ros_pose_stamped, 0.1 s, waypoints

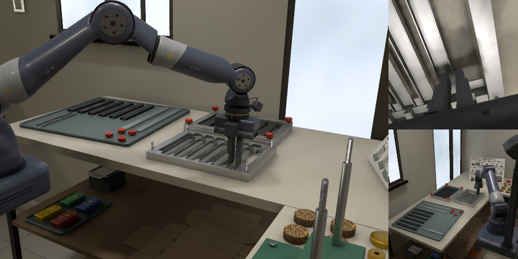R 443 -494 29, -1 0 -100, 1 -100 0, 10. Base. Camera -505 -889 445, 83 46 -31, 49 -87 1
pose: {position: {x: 0.4426, y: -0.4941, z: 0.0285}, orientation: {x: -1.000, y: -0.004, z: 0.003, w: 0.002}}
gripper: {position: 0.0100}
base: {forward: 0.0000, left: 0.0000, turn_left: 0.000}

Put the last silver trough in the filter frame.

pose: {position: {x: 0.4421, y: -0.4773, z: 0.0655}, orientation: {x: -1.000, y: -0.004, z: 0.003, w: 0.003}}
base: {forward: 0.0005, left: -0.0005, turn_left: 0.000}
